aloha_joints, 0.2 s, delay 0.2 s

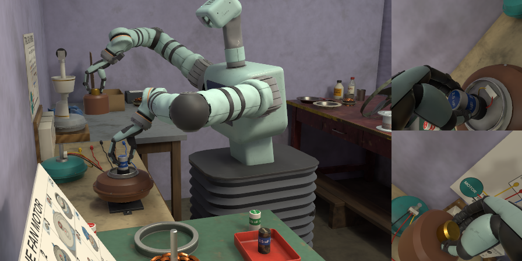R joints 125 89 -96 122 -124 89 -133, 477 -261 301, 0 0 -100, 98 -21 0, 20, tips 13 22 104, 18 58 106, 4 53 105. L joints 87 53 -74 129 86 -113 129, 450 95 140, 3 8 -100, -100 2 -3, 20, tips 12 -24 103, 19 -57 105, 5 -55 104. Torso joints 226. Base. Camera 649 1285 527, -33 -91 -24, -94 34 0
[1.518, 0.923, -1.291, 2.250, 1.509, -1.972, 2.257, 0.25, 0.012, -0.024, 0.103, 0.019, -0.057, 0.105, 0.005, -0.055, 0.104, 2.175, 1.546, -1.669, 2.138, -2.165, 1.561, -2.316, 0.25, 0.013, 0.022, 0.104, 0.018, 0.058, 0.106, 0.004, 0.053, 0.105, 0.226, 0.000, 0.000, 0.000]

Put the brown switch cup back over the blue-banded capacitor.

[1.539, 0.931, -1.288, 2.262, 1.543, -1.982, 2.270, 0.06, 0.017, -0.057, 0.087, 0.017, -0.039, 0.099, 0.004, -0.039, 0.096, 2.180, 1.551, -1.667, 2.145, -2.165, 1.568, -2.316, 0.07, 0.016, 0.044, 0.097, 0.017, 0.040, 0.099, 0.004, 0.052, 0.104, 0.226, 0.000, 0.000, 0.000]
